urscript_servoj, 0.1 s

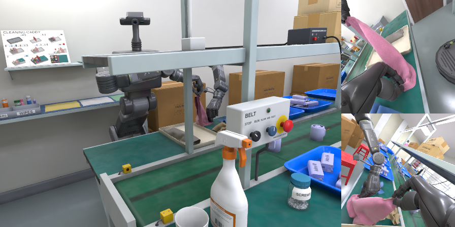R joints 84 18 -81 101 64 -37 19, 458 161 217, 14 40 -91, 31 85 42, 0, tips 15 39 126, 25 50 126, 7 50 126, -10 43 56, -22 42 51. L joints 98 71 -124 104 -60 33 120, 410 294 17, 0 0 -100, -38 93 0, 0, tips 18 -36 123, 23 -50 124, 7 -45 125, -10 -43 56, -22 -42 51. Torso joints 246. Base. Camera 1482 -620 461, -83 49 -27, 51 86 -5
servoj([1.4660, 0.3176, -1.4178, 1.7643, 1.1150, -0.6411, 0.3326]) # right
rq_move(255) # right
set_thumb([0.015, 0.039, 0.126]) # right
set_index([0.025, 0.050, 0.126]) # right
set_middle([0.007, 0.050, 0.126]) # right
set_ring([-0.010, 0.043, 0.056]) # right
set_little([-0.022, 0.042, 0.051]) # right
servoj([1.7146, 1.2329, -2.1726, 1.8136, -1.0456, 0.5717, 2.0935]) # left
rq_move(255) # left
set_thumb([0.018, -0.036, 0.123]) # left
set_index([0.023, -0.050, 0.124]) # left
set_middle([0.007, -0.045, 0.125]) # left
set_ring([-0.010, -0.043, 0.056]) # left
set_little([-0.022, -0.042, 0.051]) # left
set_torso([0.246])
set_base([0.000, 0.000, 0.0000])

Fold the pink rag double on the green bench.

servoj([1.4669, 0.3278, -1.4164, 1.7711, 1.1222, -0.6406, 0.3271]) # right
set_thumb([0.017, 0.060, 0.117]) # right
set_index([0.021, 0.041, 0.122]) # right
set_middle([0.006, 0.041, 0.121]) # right
set_ring([-0.010, 0.044, 0.055]) # right
set_little([-0.021, 0.041, 0.051]) # right
servoj([1.7394, 1.2582, -2.1523, 1.8268, -1.0307, 0.6120, 2.0834]) # left
set_thumb([0.017, -0.049, 0.119]) # left
set_index([0.022, -0.045, 0.122]) # left
set_middle([0.005, -0.039, 0.121]) # left
set_ring([-0.011, -0.043, 0.056]) # left
set_little([-0.021, -0.042, 0.051]) # left
set_base([0.000, 0.000, 0.0001])
